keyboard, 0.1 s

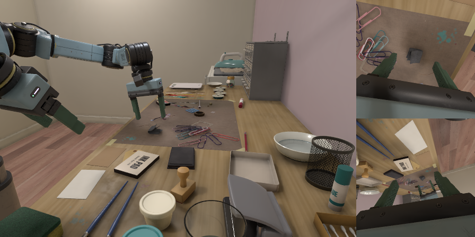R -232 149 406, 27 76 59, -91 0 42, 82. L -101 243 737, 14 99 -3, -96 14 23, 84. Camera 312, -1 33 94, 100 2 0

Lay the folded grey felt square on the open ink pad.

L> a3 f2 w3
